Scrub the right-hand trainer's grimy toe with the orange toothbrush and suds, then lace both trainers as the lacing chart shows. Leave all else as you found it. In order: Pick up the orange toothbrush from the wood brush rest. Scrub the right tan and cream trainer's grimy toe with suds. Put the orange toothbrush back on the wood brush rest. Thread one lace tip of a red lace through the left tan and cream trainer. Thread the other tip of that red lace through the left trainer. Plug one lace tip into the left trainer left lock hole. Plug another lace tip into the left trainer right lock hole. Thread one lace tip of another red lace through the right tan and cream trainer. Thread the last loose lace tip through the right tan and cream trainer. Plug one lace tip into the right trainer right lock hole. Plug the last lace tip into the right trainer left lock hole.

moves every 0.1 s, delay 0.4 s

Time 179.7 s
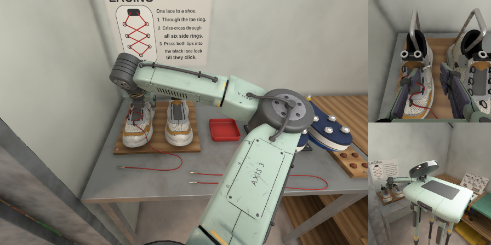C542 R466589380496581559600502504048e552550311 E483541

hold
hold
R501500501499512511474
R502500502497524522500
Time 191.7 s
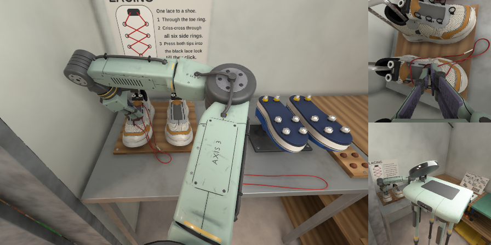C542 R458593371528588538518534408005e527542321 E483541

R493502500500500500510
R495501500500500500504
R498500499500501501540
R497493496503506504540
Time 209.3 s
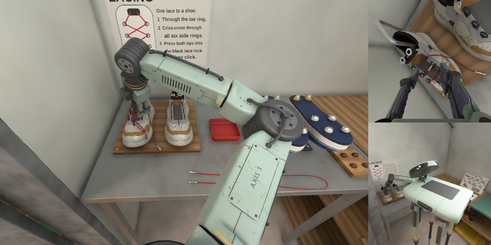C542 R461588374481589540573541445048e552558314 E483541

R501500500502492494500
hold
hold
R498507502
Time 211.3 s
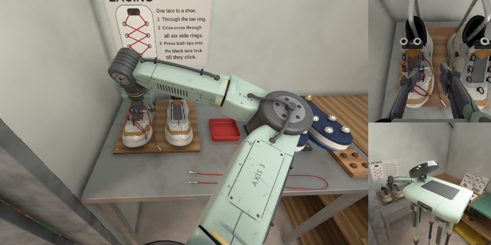C542 R466590374495587549600503505048e552551311 E483541

R503501500500526519500
R503502500499531524500e512515495
R503501500499531524500
R503501500498531524500
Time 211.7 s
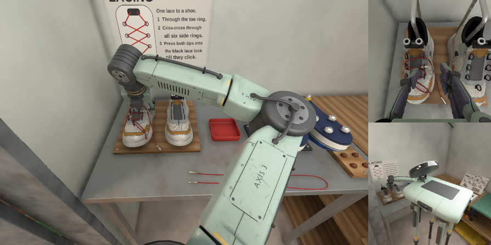C542 R466589373494587549600504505048e553551311 E483541

R503501500497530524500e510515495
R504502501497530524500
R504502501496530525500
R503501500496529525500
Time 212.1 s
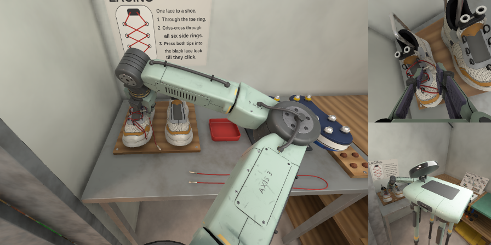C542 R467589373488585552587534464026e557557309 E483541

R503501500496528525500
R502501500497517515500
R500500500499506505500
hold
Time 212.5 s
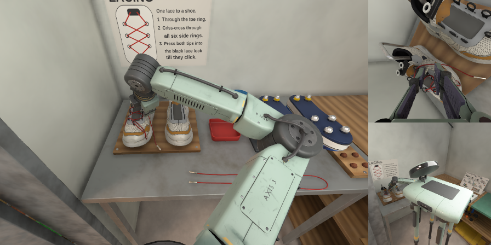C542 R469590373481582555547556432022e561565307 E483541

R500500500500500500500
R500501501500499499495
R499503504501493493500e497491502
R497505507502486486500
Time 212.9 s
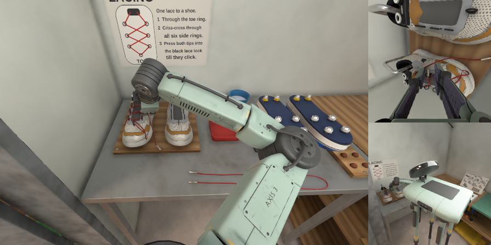C542 R470590373477579557513560421022e563571306 E483541

R496506508502483482500
R496506508502484483500
R497507508502489490500
R498508507501496497483
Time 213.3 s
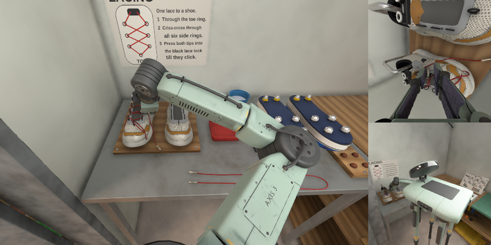C542 R469590374478579557518560422017e562570307 E483541

R499506504
hold
R500500500
hold
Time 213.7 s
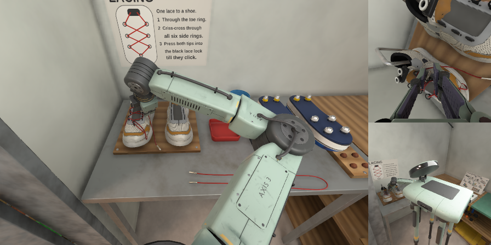C542 R468593377484582555547555431017e559565310 E483541

hold
hold
hold
Re500491498
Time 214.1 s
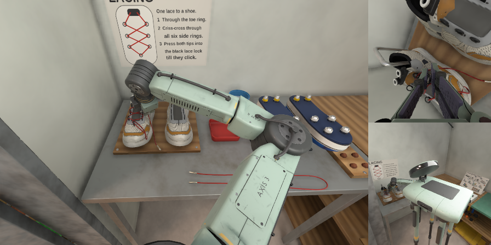C542 R468595379484582555548555432006e558566310 E483541

Re501481495
Re501475493
Re501477493
hold
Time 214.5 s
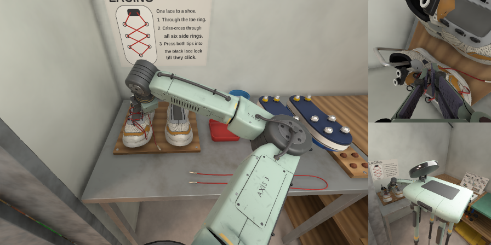C542 R468595379484582555547555432005e558566310 E483541

hold
R502499501
R504497504
R506496505499500499500
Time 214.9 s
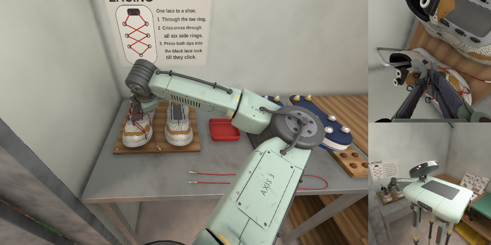C542 R468594379484582555547556432005e559557308 E483541

R506497504498502499500
R505498497492515503500
R505498490484530507500e483486510
R504498487481537507500e478482512
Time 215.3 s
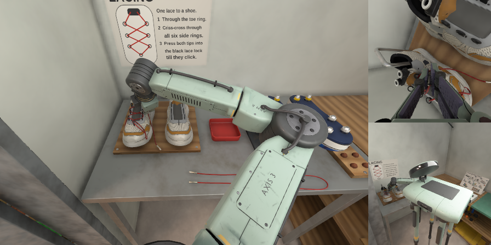C542 R468594379484582555547556432005e559557307 E483541

R504498486482540505500e476483513
R505499485485540502500e476485512
R507499483486541501500e480486509
R517503474487536502500e499493498
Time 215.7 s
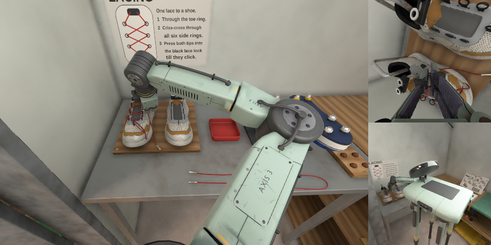C542 R470593378491588547528548417005e556554309 E483541

R529507465489528503500e520501486
R536510460491519505500e535508476
R538512458492513506500e542513469
R539513457492511506500e543515464
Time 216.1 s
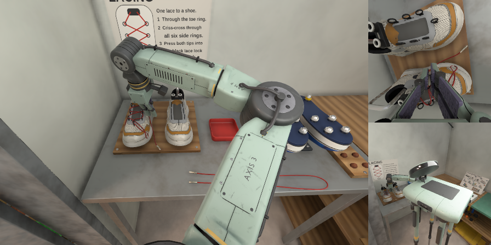C542 R473593372508596525471526408004e546547314 E483541

R539513458493510506500e541516460
R534512462494508504500e534514462
R529512465496506503500e527513465
R524510471497503501500e522510469
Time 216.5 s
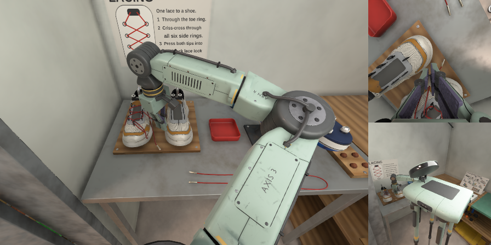C542 R487596356507599509442512419004e559550305 E483541

R522510474498502501500e519510470
R520510475499502500500e517510471
R520510474500502500500e516510468
R520510474500502500500e515509466
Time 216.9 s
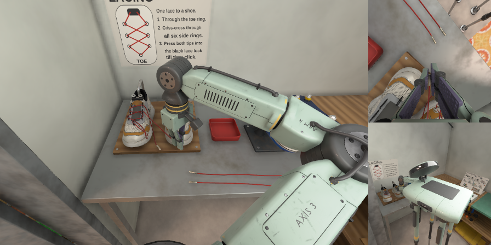C542 R500601341502600502432502426004e574555288 E483541

R520510474
R520510474499501500500
R520510474499502500500
R521510474e507504461
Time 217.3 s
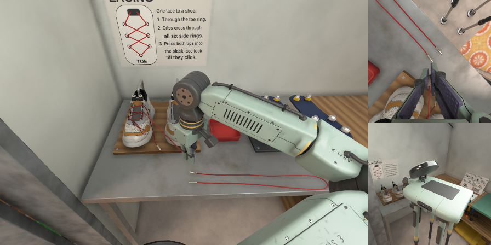C542 R510606328500600500429500429004e582560275 E483541

R520510474499502499500e505491456
R520510474e503492455
R516509477500504500500e500501463
R495506495500513500500e499495498
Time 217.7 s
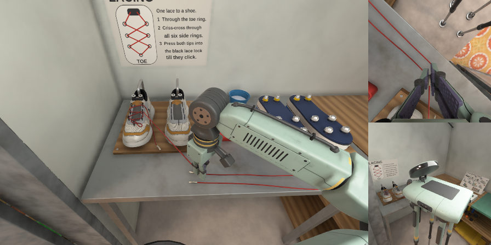C542 R519610317500600500428500431004e587565259 E483541

R472502516500524500500e495482539
R460500526499528499500e491473559
R459500527500529500500e487478558
R458500526501530501500e483486557
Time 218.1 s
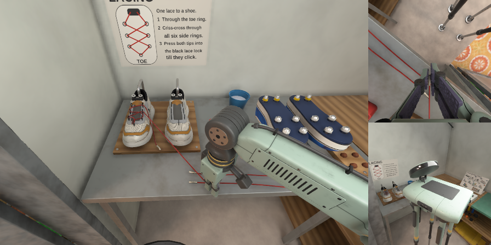C542 R527614306500600500425500434004e588564241 E483541

R458500525501530501500e480488553
R460501521501528500500e478485547
R466503512501524500500e480486535
R479506495501514501500e491493514
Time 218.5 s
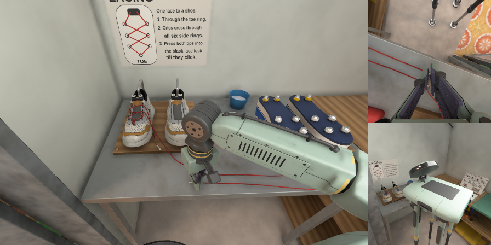C542 R513615315501600499406501467004e585555262 E483541

R491508481
R497510476
R498511479500500500500
R499507488
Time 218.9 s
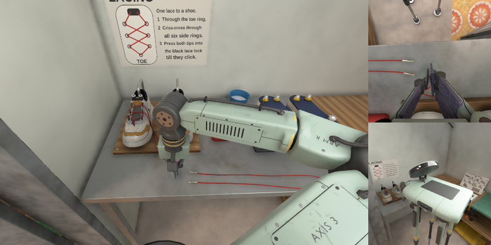C542 R496616323502600499400502507004e576549282 E483541

hold
R500500500
hold
R500500500500500500510
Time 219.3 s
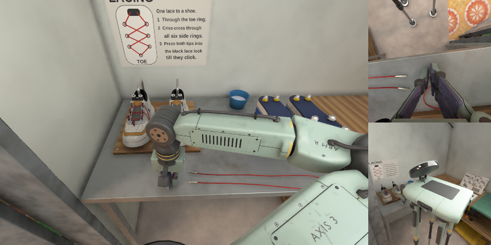C542 R494620314501600500401501511004e577550280 E483541

R500500500500500500506
hold
hold
R500499501500498500524
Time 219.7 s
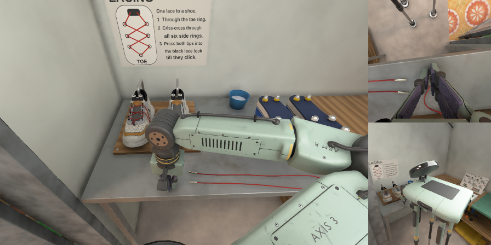C542 R493621313501600500401501511004e577550280 E483541

R500492501500491500500
R500486502500481500500
R501490504500470500500e502507501
R501497505500461500500e502513504
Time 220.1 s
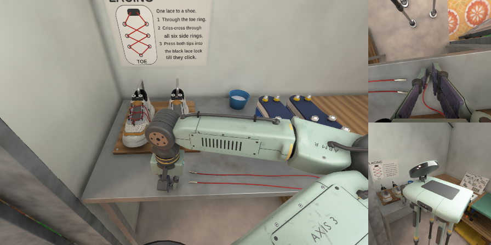C542 R493621313501600500401501511012e577550280 E483541

R502500505500457500500e501517506
R501500505500456500500e502518506
R501500505500457500500e501517506
R502501505500456500500e501517505
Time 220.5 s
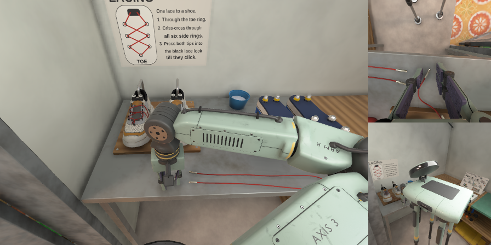C542 R494616314500600500401500484035e577551281 E483541

R502501505500456500500e500516505
R501500505500457500500e499516506
R501500505500456500500e498514506
R501500505500457500500
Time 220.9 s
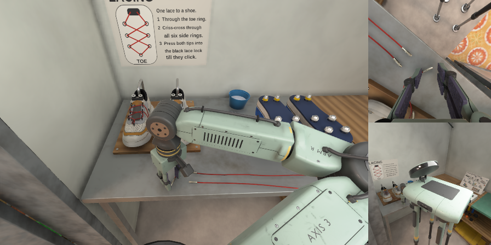C542 R494616316500600500430500428036e578559283 E483541

R501500505500457500500
R502500505500457500500e499509503
R501500505500456500500e500492499
R502500505500456500500e500494499
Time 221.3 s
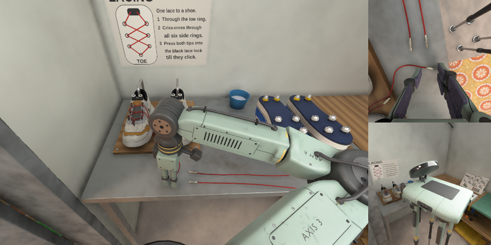C542 R495616318500600500480500402036e578566285 E483541

R501500505500456500500e499506503
R501501505500460500500e500510503
R501500503501475500500e500506501
hold
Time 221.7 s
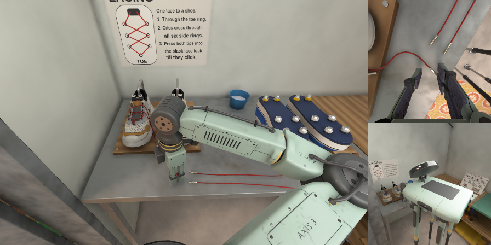C542 R495617321500600499550500413036e578569286 E483541

hold
hold
R500506498500497500479
R501512497500495500500
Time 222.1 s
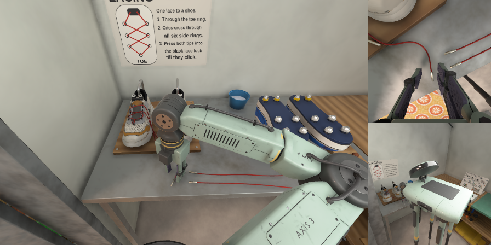C542 R496617323500600500588500452036e578571287 E483541

R502513498
R501510499499499500470
R500505500
hold
